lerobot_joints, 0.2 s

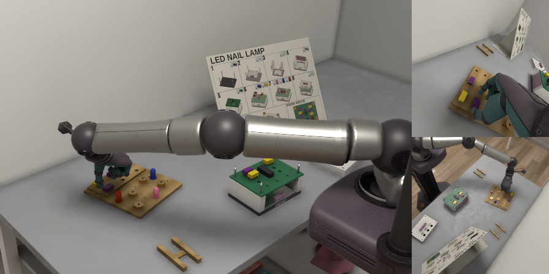R joints -44 89 -49 26 11 75 116, 705 281 51, 20 4 -98, 23 -97 1, 22, tips 15 21 124, 15 72 125, 6 44 74, -10 40 66, -21 39 60. Torso joints 702. Base. Camera -356 961 891, 62 -61 -49, -69 -73 3
{"j1.pos": -43.8, "j2.pos": 88.6, "j3.pos": -48.5, "j4.pos": 26.2, "j5.pos": 10.6, "j6.pos": 74.9, "j7.pos": 115.5, "grip.pos": 23, "thumb_x.pos": 15.3, "thumb_y.pos": 20.9, "thumb_z.pos": 124.1, "index_x.pos": 15.2, "index_y.pos": 72.4, "index_z.pos": 125.1, "middle_x.pos": 6.1, "middle_y.pos": 43.7, "middle_z.pos": 73.9, "ring_x.pos": -9.8, "ring_y.pos": 40.0, "ring_z.pos": 66.2, "little_x.pos": -21.4, "little_y.pos": 38.7, "little_z.pos": 59.6, "t1.pos": 702.5, "forward.pos": 0.0, "left.pos": 0.0, "turn_left.pos": 0.0}

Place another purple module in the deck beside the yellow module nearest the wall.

{"j1.pos": -43.7, "j2.pos": 89.2, "j3.pos": -48.5, "j4.pos": 25.8, "j5.pos": 10.6, "j6.pos": 74.7, "j7.pos": 115.9, "grip.pos": 23, "thumb_x.pos": 15.4, "thumb_y.pos": 20.7, "thumb_z.pos": 124.1, "index_x.pos": 15.1, "index_y.pos": 72.3, "index_z.pos": 125.1, "middle_x.pos": 6.1, "middle_y.pos": 43.8, "middle_z.pos": 74.1, "ring_x.pos": -9.8, "ring_y.pos": 40.1, "ring_z.pos": 65.9, "little_x.pos": -21.0, "little_y.pos": 39.2, "little_z.pos": 59.3, "t1.pos": 702.4, "forward.pos": 0.0, "left.pos": -0.1, "turn_left.pos": 0.0}
